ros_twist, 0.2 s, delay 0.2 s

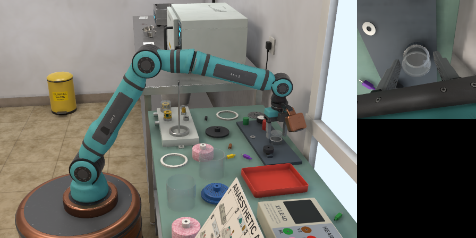R 912 22 53, 0 0 -100, 93 36 0, 65. Base. Camera 685 -1605 849, -11 90 -41, 99 11 -1

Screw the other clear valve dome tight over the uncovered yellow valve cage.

twist: {linear: {x: 0.000, y: 0.000, z: 0.000}, angular: {x: 0.00, y: 0.00, z: 0.00}}
gripper: {position: 0.047}
cmd_vel: {linear: {x: 0.000, y: 0.000}, angular: {z: 0.00}}
